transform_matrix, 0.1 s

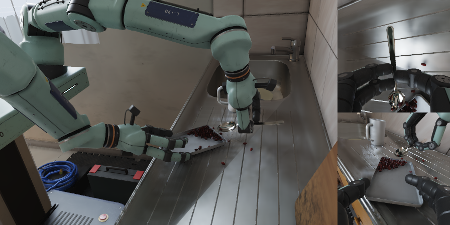R 632 9 27, 68 60 -42, 69 -72 10, 86, tips 0 -60 176, 15 32 176, -15 65 177. L 833 96 51, 18 29 -94, -4 -95 -30, 0, tips 0 11 159, 15 -11 161, -15 -8 160. Camera 865 -605 469, -32 82 -47, 94 31 -11
right matrix: 0.238 0.692 0.682 0.632 0.355 -0.715 0.602 0.009 0.904 0.099 -0.416 0.027; gripper: 0.086; thumb: 0.000 -0.060 0.176; index: 0.015 0.032 0.176; middle: -0.015 0.065 0.177
left matrix: 0.983 -0.045 0.177 0.833 -0.096 -0.952 0.292 0.096 0.155 -0.304 -0.940 0.051; gripper: 0.000; thumb: 0.000 0.011 0.159; index: 0.015 -0.011 0.161; middle: -0.015 -0.008 0.160

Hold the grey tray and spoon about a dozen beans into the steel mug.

right matrix: 0.238 0.692 0.682 0.632 0.355 -0.716 0.602 0.009 0.904 0.099 -0.416 0.027; gripper: 0.071; thumb: 0.000 -0.038 0.175; middle: -0.015 0.027 0.175
left matrix: 0.983 -0.046 0.178 0.833 -0.097 -0.952 0.291 0.097 0.156 -0.303 -0.940 0.051; thumb: 0.000 0.009 0.156; index: 0.015 -0.010 0.161; middle: -0.015 -0.004 0.158
